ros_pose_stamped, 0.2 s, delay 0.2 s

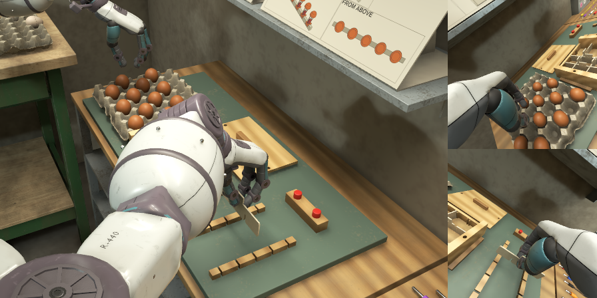R 724 -315 139, 1 0 -100, 100 -5 1, 0, tips 22 49 153, 29 67 154, 6 67 155. L 781 292 175, 0 0 -100, -89 46 0, 19, tips 21 -39 153, 29 -78 155, 5 -78 154. Base. Camera 258 -919 801, 47 66 -58, 83 -56 2
right_pose: {position: {x: 0.7243, y: -0.3154, z: 0.1386}, orientation: {x: 0.725, y: 0.689, z: 0.003, w: 0.002}}
right_gripper: {position: 0.0000}
right_thumb: {thumb_x: 0.0217, thumb_y: 0.0492, thumb_z: 0.1531}
right_index: {index_x: 0.0293, index_y: 0.0675, index_z: 0.1543}
right_middle: {middle_x: 0.0058, middle_y: 0.0670, middle_z: 0.1546}
left_pose: {position: {x: 0.7805, y: 0.2923, z: 0.1747}, orientation: {x: 0.521, y: -0.854, z: 0.001, w: 0.000}}
left_gripper: {position: 0.0188}
left_thumb: {thumb_x: 0.0213, thumb_y: -0.0387, thumb_z: 0.1530}
left_index: {index_x: 0.0293, index_y: -0.0779, index_z: 0.1548}
left_middle: {middle_x: 0.0054, middle_y: -0.0779, middle_z: 0.1544}
base: {forward: 0.0000, left: 0.0000, turn_left: 0.000}

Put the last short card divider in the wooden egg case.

right_pose: {position: {x: 0.7264, y: -0.2733, z: 0.1495}, orientation: {x: 0.618, y: 0.786, z: 0.007, w: 0.002}}
right_thumb: {thumb_x: 0.0236, thumb_y: 0.0659, thumb_z: 0.1471}
right_index: {index_x: 0.0291, index_y: 0.0575, index_z: 0.1504}
right_middle: {middle_x: 0.0060, middle_y: 0.0608, middle_z: 0.1516}
left_pose: {position: {x: 0.7810, y: 0.2921, z: 0.1743}, orientation: {x: 0.521, y: -0.854, z: 0.001, w: 0.000}}
left_gripper: {position: 0.0192}
left_thumb: {thumb_x: 0.0213, thumb_y: -0.0385, thumb_z: 0.1531}
left_index: {index_x: 0.0292, index_y: -0.0786, index_z: 0.1549}
base: {forward: 0.0001, left: -0.0001, turn_left: 0.000}
